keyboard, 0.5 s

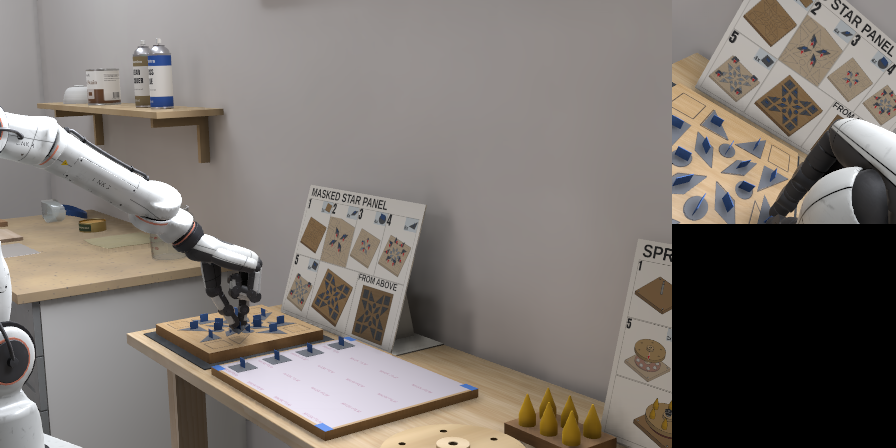R -207 496 1810, 10 99 6, 90 -11 43, 0, tips 21 56 176, 24 74 178, 9 64 89, -14 60 80, -31 59 72. Base. Camera 563, 0 17 99, 100 3 0

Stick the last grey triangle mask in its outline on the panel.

> a1 f13 w2 q1
